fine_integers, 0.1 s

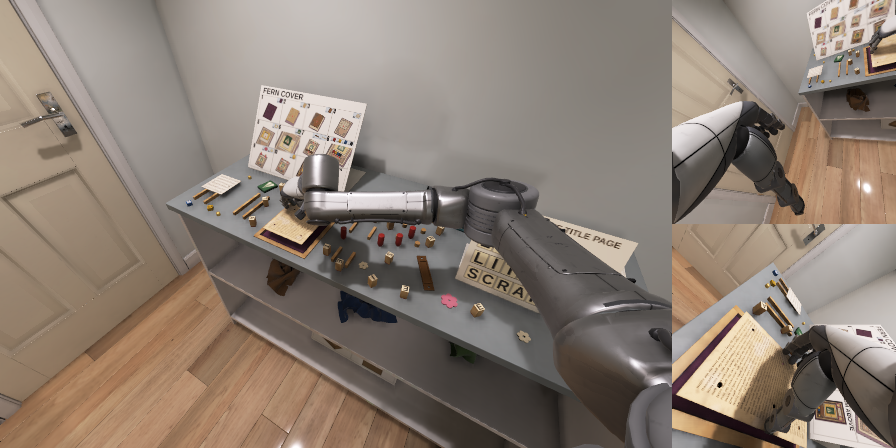R 752 -37 46, 27 -22 -94, 73 68 6, 94, tips 9 -6 133, 26 110 135, 6 98 135, -11 98 131. L 424 499 301, 0 0 -100, -100 0 0, 104, tips 9 10 133, 25 -112 135, 7 -113 135, -11 -113 131. Base. Head -11 41. Camera 137 -14 536, 73 -14 -66, -19 -98 0
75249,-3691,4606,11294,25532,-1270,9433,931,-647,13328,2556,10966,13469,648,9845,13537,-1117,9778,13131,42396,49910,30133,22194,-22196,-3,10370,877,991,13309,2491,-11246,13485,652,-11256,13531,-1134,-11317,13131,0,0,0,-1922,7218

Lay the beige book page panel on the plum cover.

75726,-3733,4259,11280,25527,-1339,7944,931,35,13497,2507,10406,13656,649,9831,13536,-1120,9763,13132,42390,49893,30141,22203,-22207,-2,10370,877,991,13309,2491,-11246,13485,652,-11256,13531,-1134,-11317,13131,0,-4,-4,-1918,7219
